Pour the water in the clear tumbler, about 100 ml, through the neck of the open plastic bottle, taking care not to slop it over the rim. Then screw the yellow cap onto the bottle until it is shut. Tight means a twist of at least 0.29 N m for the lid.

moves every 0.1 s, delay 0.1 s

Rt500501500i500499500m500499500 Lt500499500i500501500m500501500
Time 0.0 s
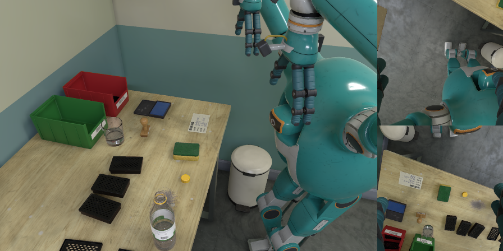C539 R537582453501600500513500401126t500425646i512574647m488574647e551549521 L548582376500600499487501599126t500575645i512426647m488426647e590560327

R498502500500502500500t500509500i500491500m500491500 L499502501500499500500t500491500i500509500m500509500
R495504501499504500500t500507502i500496501m500496501e496504503 L496505502500497500500t500488500i500512500m500512500
R489509503497508501500t500517504i500487503m500487503e491509508 L492512505500495500500t500489500i500511500m500511500e491505499
R482514504495514502500t500502499i500497499m500497499e491511513 L487519509500492500500t500492500i500511500m500511500
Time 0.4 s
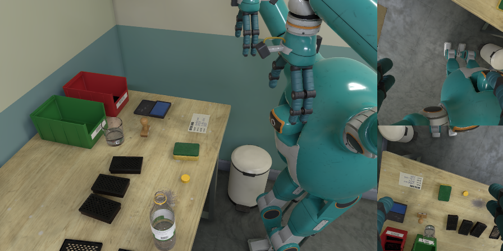C539 R534584453500600499507499400116t500434648i512567648m488567648e550551522 L547584377500600499483501598109t500564646i512437647m488437647e588561327

R474520506494520503500t500499498i500499499m500499499e492513517 L482526512500488500500t500493500i500511500m500511500
R468525507492525504500t500496497i500501498m500501498e490517520 L478532515500484500500t500494500i500511500m500511500
R463530508491530504500t500503500i500497500m500497500 L475538517500482500500t500494500i500511500m500511500
R460531508490532504500t500520503i500484502m500484502 L473540518500481500500t500494500i500511500m500511500
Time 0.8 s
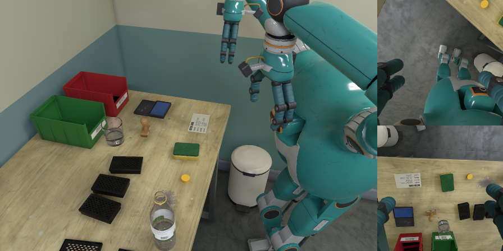C539 R521595456492599489471487405111t500435646i512563647m488563647e546558531 L538597383500600499462501592089t500556646i512450647m488450647e582561329

R459532508490532504500t500507501i500496501m500496501 L472541518500480500500t500493500i500511500m500511500
R460532508490532505500t500495499i500504499m500504499 L472541518500480501500t500492500i500510500m500510500
R460532508490533505500 L473540518501481501500t500491500i500505500m500505500
R460533508490533504500t500492498e498509509 L473540518501481500500t500491500i500503500m500503500
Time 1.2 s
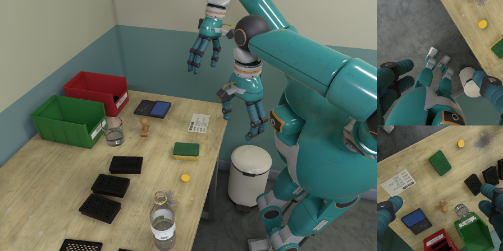C539 R503609459479596482432472432106t500438647i512561647m488561647e544564538 L526615391500600499437501577069t500547646i512461647m488461647e572563334

R459533508489532504500e498509508 L473541518500480500500t500491500e475502519
R458533508487532503500e495511507 L472541519500480501500t500499499i500505499m500505499e475502521
R457534509485532502500e493514508 L472540519500480501500t500487498i500514498m500514498
R458534508483531501500e492515507 L473540518500481501500t500495499i500503499m500503499
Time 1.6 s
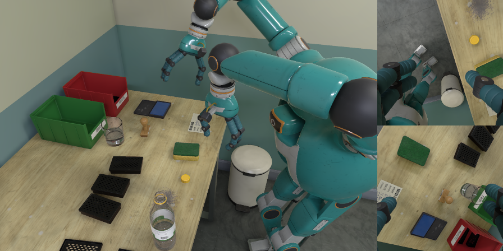C539 R485623462465591478411461477110t500436646i512563647m488563647e542568540 L514632399500600499417501555056t500540645i512467646m488467646e560564343

R458535508481530500500e491517507 L473542518500481501500t500499500i500496500m500496500
R458532508480528499500e491517506 L472540518501481501500
R459532509479527499500e489518503 L473540518501480501500i500495501m500495501
R460533508478527499500e490518504 L473541518500480500500
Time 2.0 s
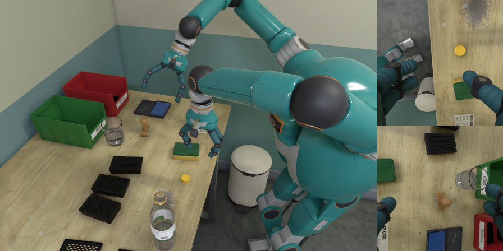C539 R467638466455584470411463528111t500436646i512563647m488563647e537576542 L502650407500600500404500529057t500538645i512464646m488464646e548570353

R460532508478527499500 L475540517500481501500
R460533508479527499500 L478541515500482501500
R461532507479526499500 L485538510500484501500
R462530506480525499500 L492533505501486500500
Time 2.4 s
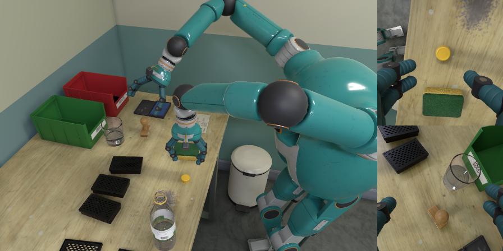C539 R449652469443575465431480569111t500436646i512563647m488563647e531584541 L493667413500600500400500502058t500538645i512463647m488463647e539579364

R467527506482522499500 L496525502501490500500
R473522504485518500500 L499516501500494501500
R481515503489514500500 L500508500500497501500
R488510502493509500500e494509495
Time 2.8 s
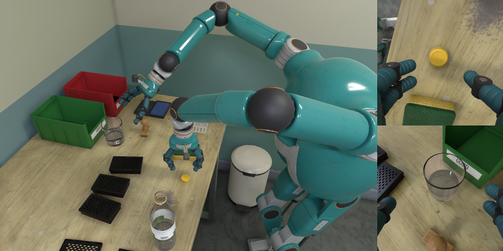C539 R437661471435568467452498588111t500436646i512563647m488563647e526593539 L492675414500600500400500491058t500538645i512463647m488463647e536583365

R493505502497505500500
hold
hold
hold
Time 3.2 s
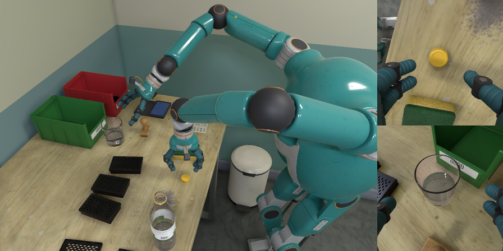C539 R436663472433567468456500590111t500436646i512563647m488563647e525594538 L492675414500600500400500491058t500538645i512463647m488463647e536583365

hold
hold
R498503498t500507500i500496500m500496500 L501503499t500495500i500505500m500505500
R496507497 L501508498
R492514494i500496500m500496500 L500515496t500495500i500505500m500505500
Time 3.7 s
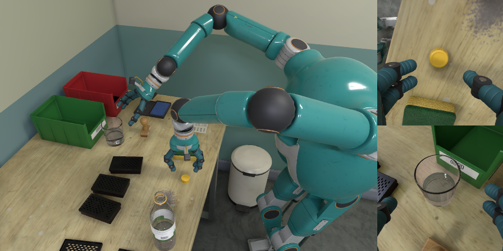C539 R435664471433567468456500590103t500440646i512560647m488560647e524595537 L492677413500600500400500491052t500535645i512466647m488466647e536583365

R488518492t500502500i500495500m500495500 L500518496t500495500i500505500m500505500
R484523490 L500519497t500499500i500501500m500501500
R482523490t500501500i500495500m500495500 L501517498t500495499i500504499m500504499
R482522490t500502500i500495500m500495500 L501512499t500497500i500503500m500503500
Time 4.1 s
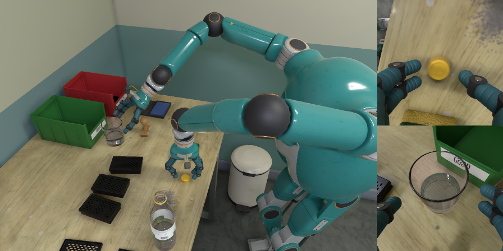C539 R429673467433567468456500590096t500443646i512556647m488556647e519602530 L492685412500600500400500491045t500532645i512469647m488469647e535587365

R483518491t500502500i500495500m500495500e489513479 L500508500t500495499i500504499m500504499
R487513494t500503500i500495500m500495500e492509484 L500506500t500500501i500501500m500501500e499501504
R492507496t500503500i500495500m500495500e496506490 L500505500
R496504499t500504500i500495500m500495500e498503496 Li500500501m500500501
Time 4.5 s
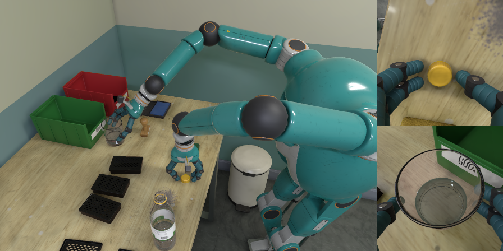C539 R423679464433567468456500590088t500445646i512550647m488550647e516606523 L492686412500600500400500491039t500528645i512472646m488472646e534588366

Rt500504500i500495500m500495500e499501499
Rt500504500i500495500m500495500
Rt500504500i500495500m500495500 Lt500502500i500500501
Rt500504500i500495500m500495500 Lt500503500m500500501
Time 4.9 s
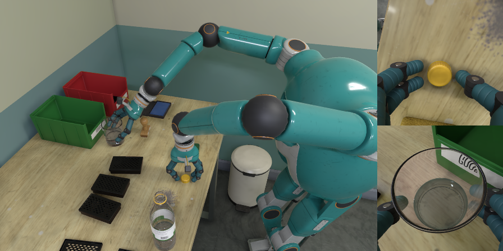C539 R423680465433567468456500590078t500450646i512545647m488544647e515606523 L492686412500600500400500491039t500528645i512472646m488472646e534588366

Rt500504500i500495500m500495500
Rt500504500i500495500m500495500 Lt500500501i500501501m500501501
Rt500504500i500499500m500495500 Lt500496500i500504500m500505500
Rt500499500m500499500 Lt500495500
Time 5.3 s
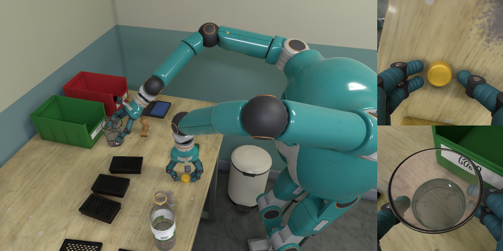C539 R423680465433567468456500590071t500453646i512542647m488540647e515606523 L492686412500600501400500491041t500530646i512472647m488472647e534588366

Rt500505500i500496500m500497500 Lt500494500i500505500
Rt500511499i500492499m500493499 Lt500495500m500505500
Rt500517499i500488499m500489499 L500505499t500495500i500504500m500505500
Rt500515499 Lt500494500i500505500m500505500
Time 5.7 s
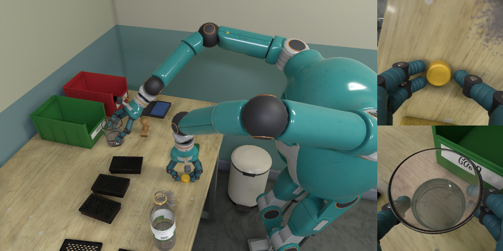C539 R423680465433567468456500590069t500454645i512541647m488539647e515606523 L492686412500600501400500491033t500525646i512474646m488477646e534588366

Rt500516498i500487498m500487498 Lm500505500
Lt500494499m500505500
Lt500494499i500504500m500505500
Lt500499499i500504500m500501500
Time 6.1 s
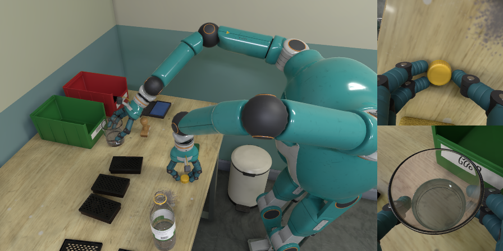C539 R423680465433567468456500590068t500455645i512540646m488539646e515606523 L492686412499600500400499491026t500522646i512478646m488481646e534588366

Li500501500m500499500
R499499499 Lt500495498i500502499m500503499
Lt500488497i500506499m500506499
Lt500484495i500510498m500510497
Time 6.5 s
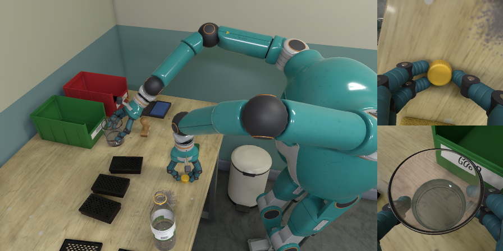C539 R423680464433567468456500590068t500455645i512540646m488539646e515606523 L492686412500600501400500491024t500521645i512479646m488481646e534588366

R500497500 L500501499
R500493500 L500496499m500511497
R501484499 L501485496500498500500t500488496i500510497
R503476498 L502473493500496500500
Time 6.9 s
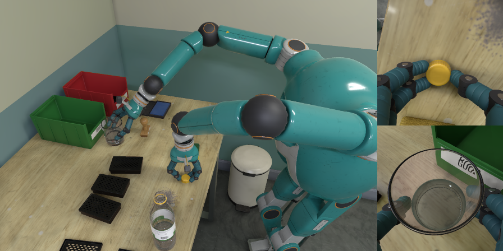C539 R423677464433567468456500590068t500455645i512540646m488539646e516604523 L492684412500600500401500490022t500519645i512479646m488482646e535586365

R510468496501499501500e507478506 L503468482500490500500
R517465492502497502500e508474506 L505470470500482500500
R524465487504495502500 L507471459500477500500
R531468482505494503500 L508473454500474499500
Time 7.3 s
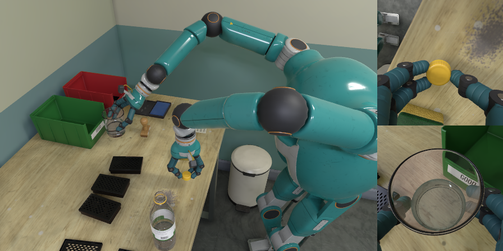C539 R429662461433566467453496588068t500455645i512540646m488539646e520594526 L494670400499600500406499467022t500520645i512479646m488482646e543577356

R535470480506494503500 L509474453500473499500
R536471480506494503500 L508474453500473500500e527488467
R536471480506493503500e506486501 L508473453500473500500e528493467
R535471480505493503500e511477501 L508474453500473499500e527499467
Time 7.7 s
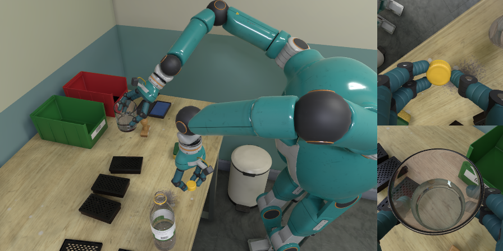C539 R444649452432566467445486582068t500455645i512540646m488539646e524585529 L497658380499600501426500433022t500520645i512479646m488482646e555571342

R536474481505493503500e511474497 L509476453499473499500e526502469
R535468480505494504500 L507472453499473500500e527503471
R536470480506494503500 L508472453500473500500e526503475
R536472479506493503500 L509475452500473499500e526502479
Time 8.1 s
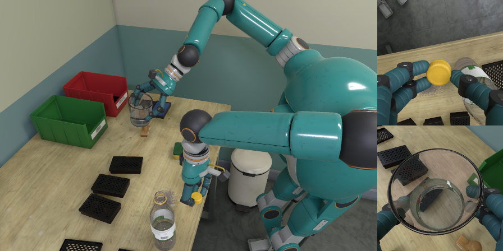C539 R459636444432565466439476575068t500454645i512540646m488539646e529574528 L501647359499600501459500409022t500520645i512479646m488482646e567572329

R533474476506493503500 L508475453500473499500e523505481
R530474471507493504500 L507474453499473500500e521506483
R522479463507492505500 L507474454499474500500
R514484456507491505500 L508475456500475500500
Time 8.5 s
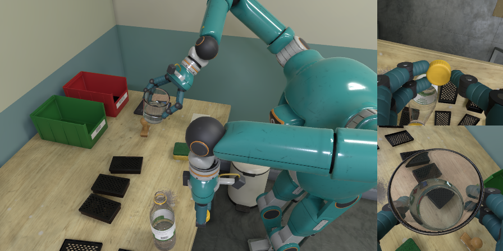C539 R472626431432564464433465565068t500454645i512540646m488539646e532566520 L504636339499600500498500400022t500520645i512479646m488482646e576574321

R502494454507492504500 L507480463500478499500
R493498452507493504500e492499453 L504483470499483499500e507505494
R488503453506494504500e492504453 L503488479499488500500
R486504452505493504500e493507453 L502493486500492500500
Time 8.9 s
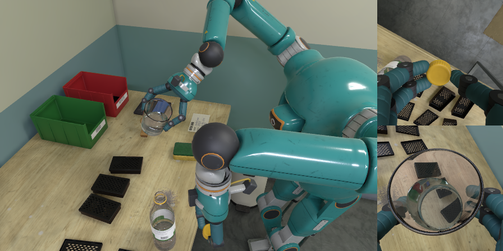C539 R470624410432564464429455554068t500454645i512540646m488539646e529566501 L506628326500600500524500403022t500520645i512479646m488482646e580576318

R485506453505493504500 L502496493500496500500
R484501453505493505500
R485510455506494503500 L500504501499500499500
R484506453505494504500 L499501500
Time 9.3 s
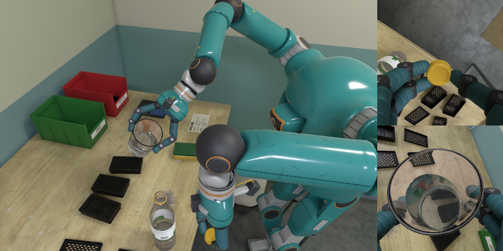C539 R463627390433564463426447542068t500454645i512540646m488539646e526573481 L507627324500600500528500404022t500520645i512479646m488482646e580575318

R489506455505494505500e502522455
R497507457505494505500e506521457
R505508465505494504500e507517466
R511507475504495503500e508508477
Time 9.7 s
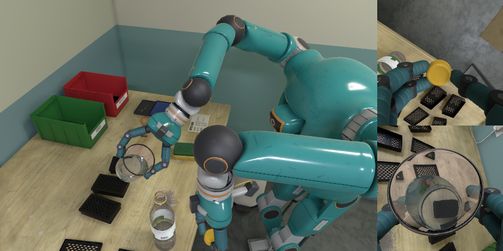C539 R461631372433563462426440531068t500454645i512540646m488539646e528582463 L507627324500600500528500404022t500520645i512479646m488482646e580576318

R512507485502497502500
R510505492501498502500
R505501496
hold
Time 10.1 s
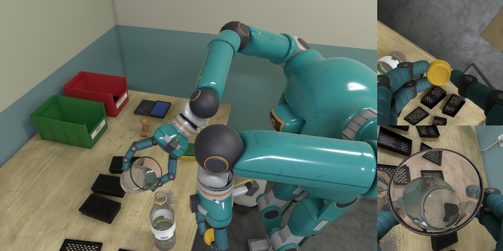C539 R465633367432563461427437526068t500454645i512540646m488539646e530583459 L507627324500600500528500404022t500520645i512479646m488482646e580576318

hold
hold
hold
R501499500
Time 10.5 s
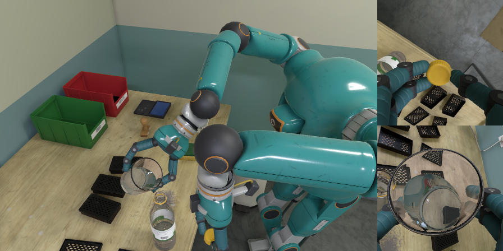C539 R465633367433563461427438527068t500454645i512540646m488539646e530583459 L506627324500600500528500404022t500520645i512479646m488482646e580576318

hold
hold
hold
hold
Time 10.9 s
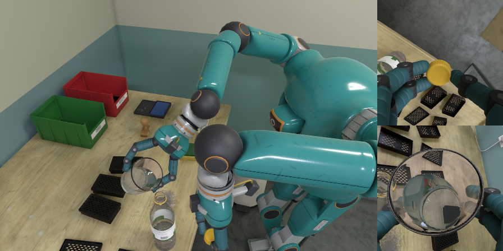C539 R465633367433563461427438527068t500454645i512540646m488539646e530583459 L506627324500600500528500404022t500520645i512479646m488482646e580576318

hold
hold
hold
R500499500501500501500
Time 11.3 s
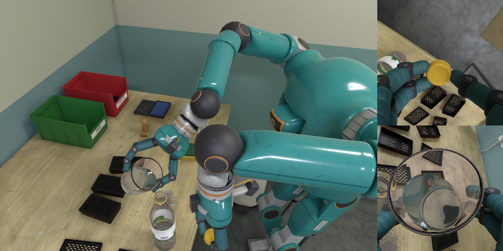C539 R465633367433563461427438527068t500454645i512540646m488539646e530583459 L506627324500600500528500404022t500520645i512479646m488482646e580576318

R500500500502500502500
R501500500503501503500
R501500499504501504500
R502500498504501505500
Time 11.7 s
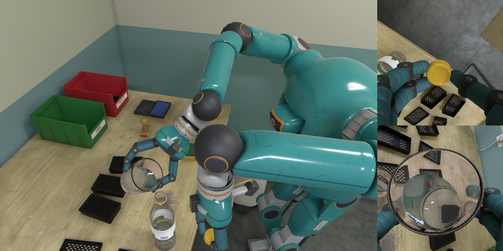C539 R465633367430561464429434524068t500454645i512540646m488539646e531583457 L506627324500600500528500404022t500520645i512479646m488482646e580576318

R502501499504501506500
R502501499505500506500
R502501499505500505500
R501500500504500504500
